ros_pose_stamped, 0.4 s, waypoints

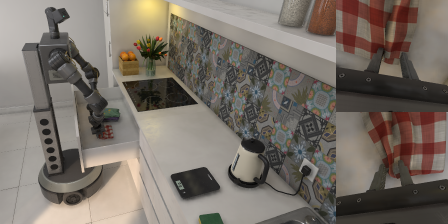R 283 -59 18, 11 28 -95, 99 5 13, 28. L 273 92 17, 12 -8 -99, -99 -5 -12, 39. Base. Camera 202 -1917 1323, 31 81 -50, 94 -32 6
right_pose: {position: {x: 0.2826, y: -0.0590, z: 0.0185}, orientation: {x: -0.676, y: -0.721, z: -0.141, w: 0.057}}
right_gripper: {position: 0.0278}
left_pose: {position: {x: 0.2727, y: 0.0917, z: 0.0174}, orientation: {x: -0.722, y: 0.688, z: -0.072, w: 0.012}}
left_gripper: {position: 0.0385}
base: {forward: 0.0000, left: 0.0000, turn_left: 0.000}

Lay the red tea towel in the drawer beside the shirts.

right_pose: {position: {x: 0.2784, y: -0.0593, z: 0.0172}, orientation: {x: -0.674, y: -0.722, z: -0.146, w: 0.049}}
right_gripper: {position: 0.0238}
left_pose: {position: {x: 0.2675, y: 0.0927, z: 0.0166}, orientation: {x: -0.721, y: 0.688, z: -0.082, w: 0.022}}
left_gripper: {position: 0.0336}
